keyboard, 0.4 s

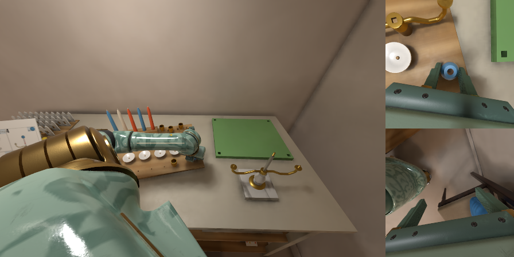R 440 617 -236, 0 100 0, 97 0 -25, 110. L 7 559 432, 11 91 39, 96 1 -28, 38. Base. Head 50 41. Camera 1389, 0 66 75, 100 0 0

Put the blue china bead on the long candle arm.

L> d23 r42 s5 x5
